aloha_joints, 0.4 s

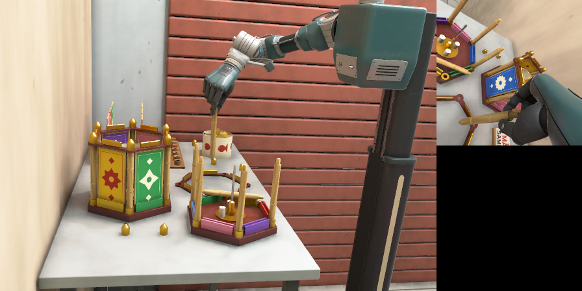R joints 59 54 -69 130 48 -66 16, 460 -77 248, 22 -15 -96, 59 80 0, 3, tips 15 33 124, 16 58 125, 7 45 63, -10 42 56, -22 42 51. Torso joints 777. Base. Camera 666 1198 514, -17 -95 -28, -99 15 7
[1.023, 0.950, -1.200, 2.273, 0.837, -1.154, 0.287, 0.03, 0.015, 0.033, 0.124, 0.016, 0.058, 0.125, 0.007, 0.045, 0.063, -0.010, 0.042, 0.056, -0.022, 0.042, 0.051, 0.777, 0.000, 0.000, 0.000]

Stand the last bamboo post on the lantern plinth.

[1.018, 0.666, -1.287, 2.220, 0.709, -1.248, 0.341, 0.00, 0.018, 0.049, 0.119, 0.019, 0.042, 0.119, 0.007, 0.045, 0.063, -0.010, 0.043, 0.056, -0.021, 0.041, 0.051, 0.777, 0.000, 0.000, 0.000]
